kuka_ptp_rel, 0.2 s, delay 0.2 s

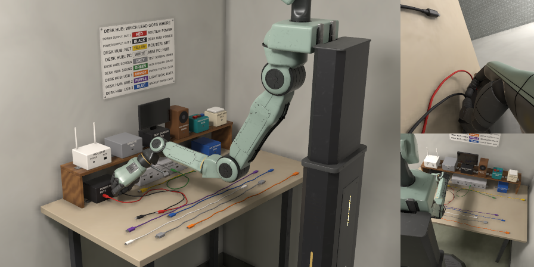R joints -1 22 75 38 -63 -101, 738 120 806, 57 -5 -82, 12 99 2, 0, tips 23 45 128, 25 65 131, 8 52 80, -14 49 72. Torso joints 644. Base. Camera -764 1601 1760, 56 -76 -32, -81 -59 0

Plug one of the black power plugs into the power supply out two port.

PTP_REL {A1 0.01, A2 0.35, A3 -0.59, A4 0.08, A5 0.17, A6 -0.16}
SET_middle({middle_x 0.0, middle_y 1.2, middle_z -0.9})
SET_ring({ring_x 0.0, ring_y 0.8, ring_z -1.5})
